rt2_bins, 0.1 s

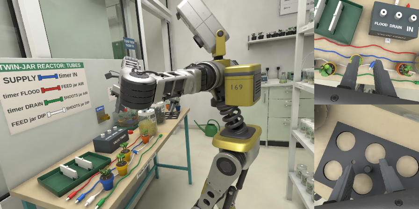R 582 -297 49, 22 40 -89, 88 -47 0, 44. L 348 371 245, 41 11 -91, 26 -97 0, 25. Base. Camera -280 805 408, 66 -72 -21, -75 -66 -10

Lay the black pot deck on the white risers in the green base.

0 128 128 123 128 128 128 153 128 128 128 128 128 128 196 128 128 128
